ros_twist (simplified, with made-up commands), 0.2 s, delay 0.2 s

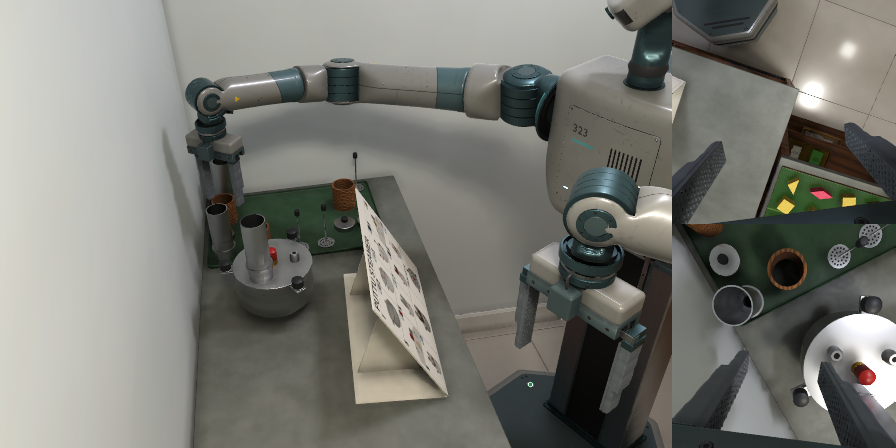R 623 -657 251, 0 1 -100, -47 88 1, 74. L 548 251 398, 0 0 -100, 0 100 0, 128. Base. Camera 1094 558 1050, -44 -69 -58, -82 57 -5

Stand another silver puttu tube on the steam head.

right_twist: {linear: {x: -0.007, y: -0.116, z: -0.085}, angular: {x: -0.03, y: -0.02, z: -0.60}}
right_gripper: {position: 0.074}
left_twist: {linear: {x: 0.000, y: 0.000, z: 0.000}, angular: {x: 0.00, y: 0.00, z: 0.00}}
left_gripper: {position: 0.128}
cmd_vel: {linear: {x: 0.000, y: 0.000}, angular: {z: 0.00}}
